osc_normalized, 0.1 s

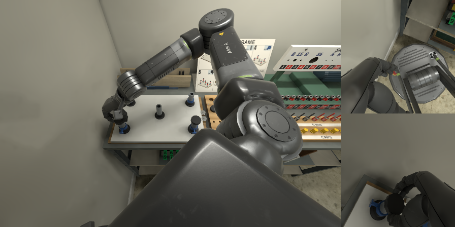R 420 -120 943, 0 0 -100, 80 60 -1, 38, tips 14 19 124, 24 72 126, 6 72 125, -9 41 57, -21 40 52. L 101 145 789, -61 -35 -71, -75 -2 66, 96, tips 15 12 123, 21 -106 124, 4 -106 125, -13 -107 122, -28 -104 102. Base. Head -46 54. Camera 47 -54 1418, 40 -42 -81, -72 -69 1

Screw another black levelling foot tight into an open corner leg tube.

[0.003, -0.001, 0.000, 0.001, -0.001, -0.315, 0.51, 0.000, 0.000, 0.000, 0.000, 0.000, 0.000, 0.000, 0.000, 0.000, 0.000, 0.000, 0.000, 0.000, 0.000, 0.000, 0.000, 0.000, 0.000, 0.000, 0.000, 0.000, -1.00, 0.000, 0.000, 0.000, 0.000, 0.000, 0.000, 0.000, 0.000, 0.000, 0.000, 0.000, 0.000, 0.000, 0.000, 0.000, 0.000, 0.000, 0.000, 0.000, 0.000]
